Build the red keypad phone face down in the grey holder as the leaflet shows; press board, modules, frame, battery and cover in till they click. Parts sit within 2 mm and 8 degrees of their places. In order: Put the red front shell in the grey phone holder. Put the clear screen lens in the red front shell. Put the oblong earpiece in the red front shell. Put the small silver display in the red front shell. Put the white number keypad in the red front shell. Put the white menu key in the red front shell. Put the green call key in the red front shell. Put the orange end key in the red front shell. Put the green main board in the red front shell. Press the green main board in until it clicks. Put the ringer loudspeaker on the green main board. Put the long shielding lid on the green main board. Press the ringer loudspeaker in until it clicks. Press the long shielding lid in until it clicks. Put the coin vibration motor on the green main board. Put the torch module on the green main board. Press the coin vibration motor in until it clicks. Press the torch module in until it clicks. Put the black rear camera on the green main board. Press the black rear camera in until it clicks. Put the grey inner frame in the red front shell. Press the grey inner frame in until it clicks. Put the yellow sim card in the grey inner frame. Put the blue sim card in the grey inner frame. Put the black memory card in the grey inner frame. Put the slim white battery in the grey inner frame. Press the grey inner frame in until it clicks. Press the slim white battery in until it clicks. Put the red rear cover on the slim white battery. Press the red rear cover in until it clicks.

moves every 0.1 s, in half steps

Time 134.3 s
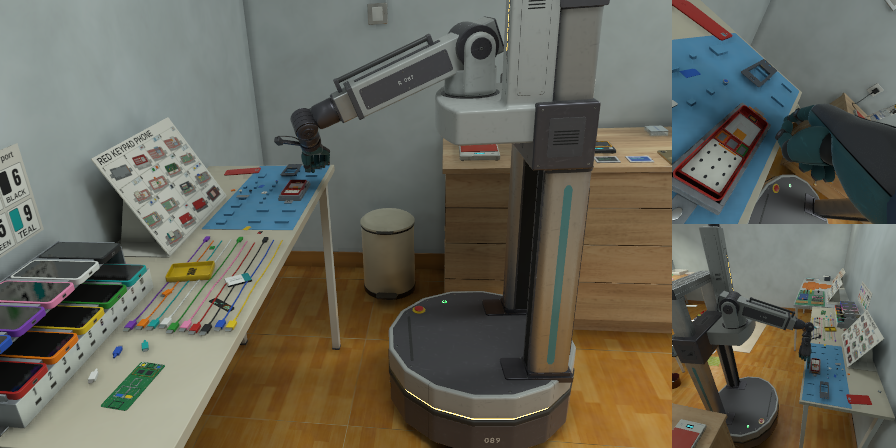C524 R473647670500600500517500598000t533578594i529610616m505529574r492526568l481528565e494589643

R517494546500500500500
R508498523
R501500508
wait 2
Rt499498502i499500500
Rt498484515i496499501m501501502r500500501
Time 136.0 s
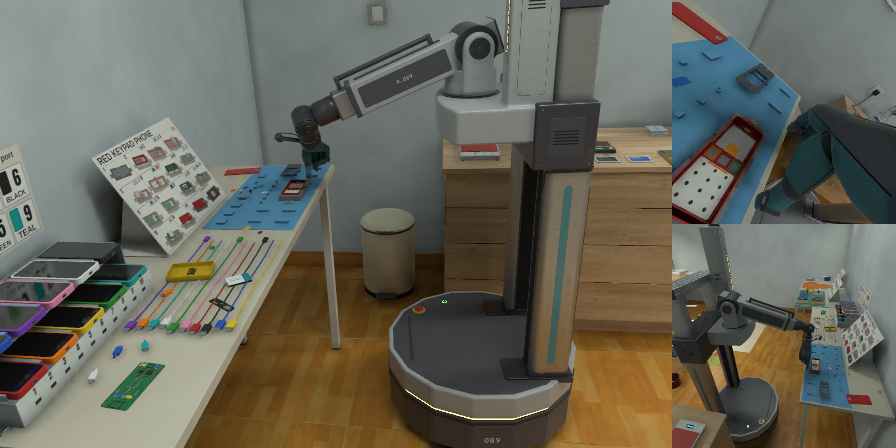C524 R471646674500600500518500598060t515494622i515601619m506536587r491531578l482532570e493588647

R413502494t500511499i500490502
R403500494t500510496i500490498
R401500492t500511489i500490493
R405502492500502500500t500510486i500490488
R407504493t501510488i501490486
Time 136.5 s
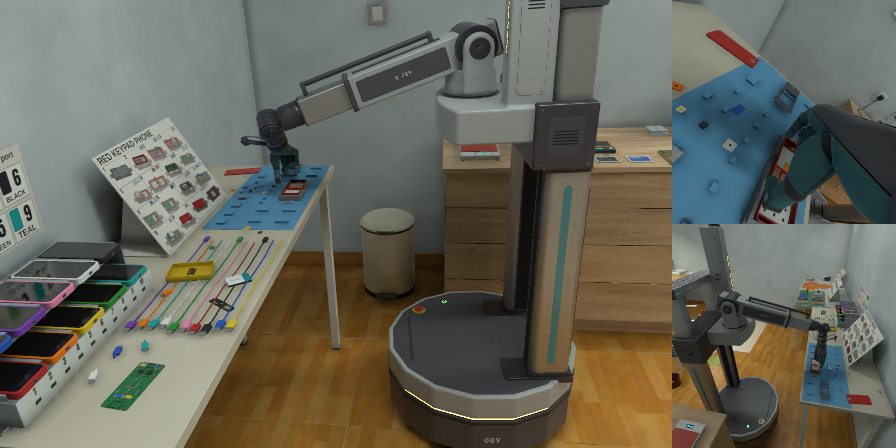C524 R445647672501600500519499598034t516511613i516585615m506536587r491531578l482532571e467590645

R428512495t501509492i501490490
R463526499t501510495i501490495
R488526500t501510497i501490498
R498514500t501511498i501490499
Rt501504500i501495500
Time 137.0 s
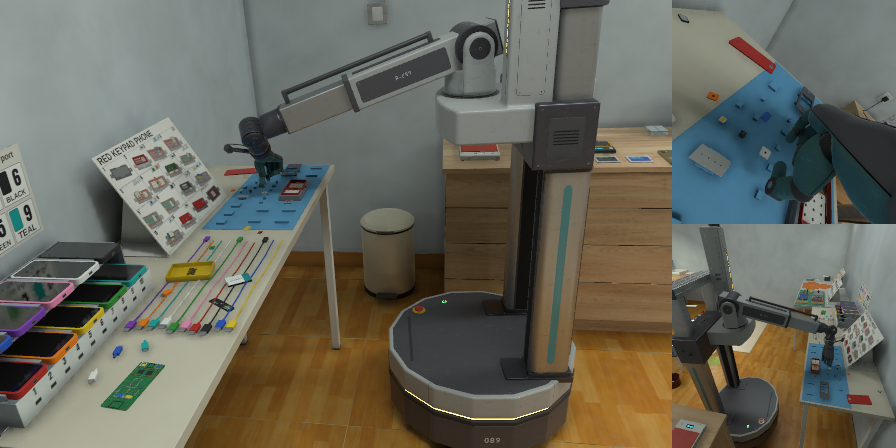C524 R435651671500600500519499598012t517526604i517569605m506536587r491531578l482532571e457594644

Rt500501500i500495500
Rt500499500
Rt500501500i500498500
Rt500503500
Rt500502499i501497498m500499499r500500499l501500499
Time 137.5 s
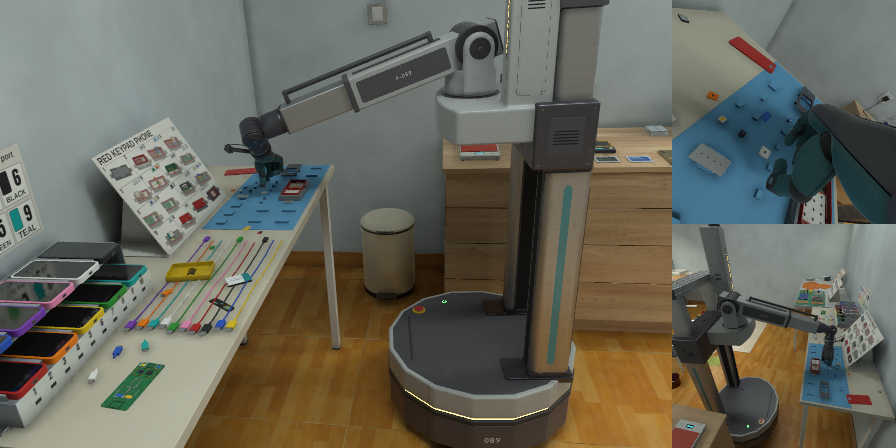C524 R435651671500600500519500598007t518529604i518565605m506536587r491531578l482532571e457594644

Rt500501500i500500499m500500499l501500500
Ri500499500
Rt500501501i499501501m500500501l500500501
Rt500501500m500500501
R498496502500498500500
R498482502500488500500
R498468502500476500500
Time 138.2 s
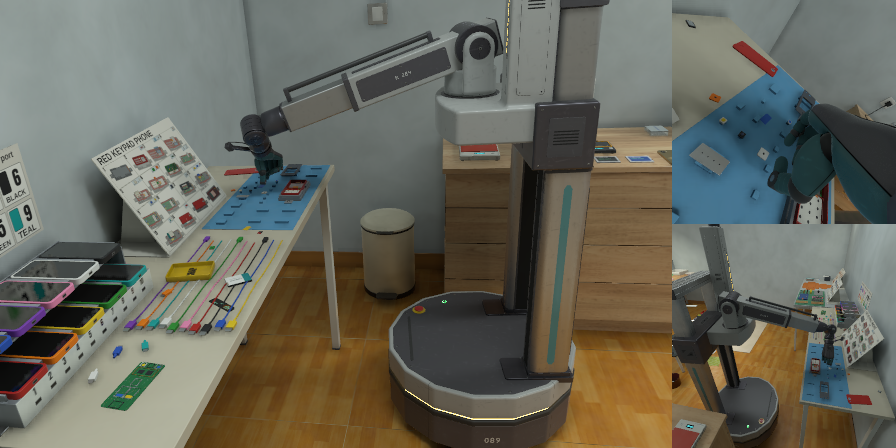C524 R435648671500600500513500599004t517531604i518564605m506536587r491531578l481532570e458592644

R496476503500458500500
R494492503498442500500
R493500503498434500500
R494500503500432500500
R494500503500434502500
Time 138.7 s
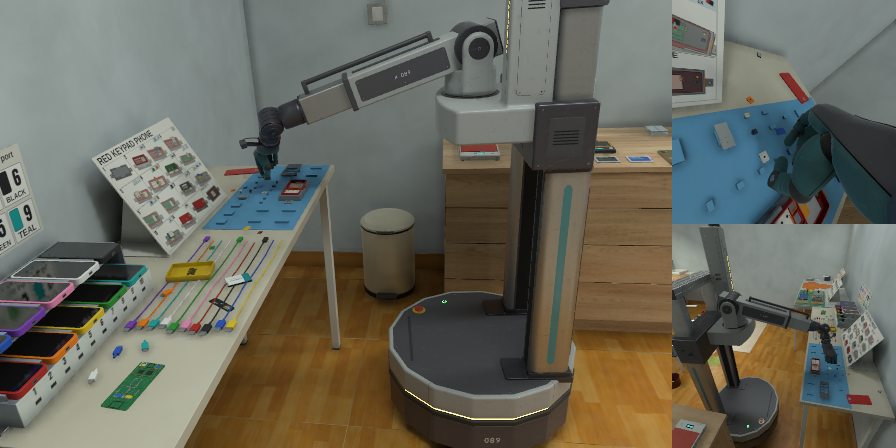C524 R434646671501600500458500591004t517531604i518564605m506536587r491531578l481532570e471589648

R494500503500434502500
R493502505500434502500
R493502503498434500500
R494502503498434500500
R495502505498434502500
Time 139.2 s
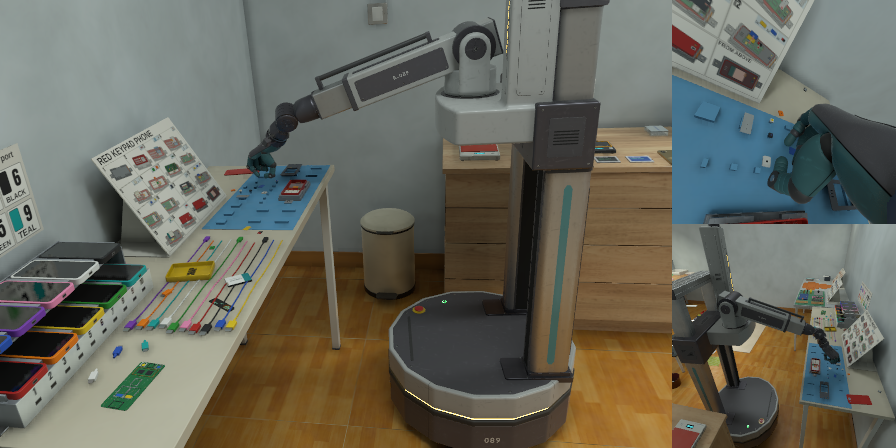C524 R432646672501600500412501548005t517531604i518564605m506536587r491531578l481532570e481588659

R495500505498434502500
R493500505500434500500
R491500506500434500500
R493502505498434500500
R493502503498434500500
